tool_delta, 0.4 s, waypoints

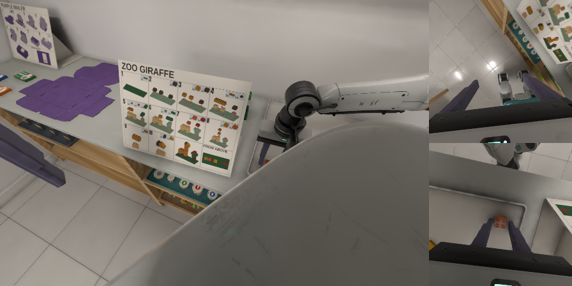R 187 473 289, 0 100 0, -94 0 33, 45. L -277 204 61, 0 100 0, 80 0 60, 128. Base. Head -37 52. Camera 499, 0 78 62, 100 0 0

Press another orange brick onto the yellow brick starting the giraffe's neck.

R500500500500500500475 E500500
